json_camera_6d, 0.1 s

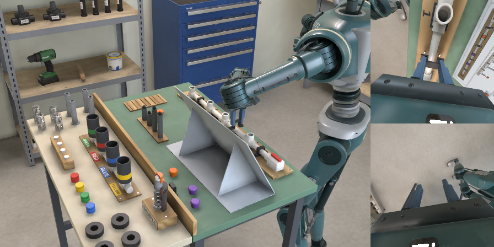R 579 -296 2115, 0 86 52, 67 38 -63, 50. L 214 -8 1786, -2 85 52, -88 24 -42, 30. Base. Camera 997, 1 -85 -52
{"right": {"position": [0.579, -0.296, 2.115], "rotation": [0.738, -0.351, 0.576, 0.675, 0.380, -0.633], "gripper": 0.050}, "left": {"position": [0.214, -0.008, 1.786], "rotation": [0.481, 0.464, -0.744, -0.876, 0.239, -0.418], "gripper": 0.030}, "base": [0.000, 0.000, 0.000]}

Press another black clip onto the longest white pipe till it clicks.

{"right": {"position": [0.579, -0.297, 2.116], "rotation": [0.738, -0.351, 0.576, 0.675, 0.380, -0.633], "gripper": 0.050}, "left": {"position": [0.215, -0.002, 1.787], "rotation": [0.484, 0.463, -0.743, -0.875, 0.242, -0.419], "gripper": 0.001}, "base": [0.000, 0.000, 0.000]}
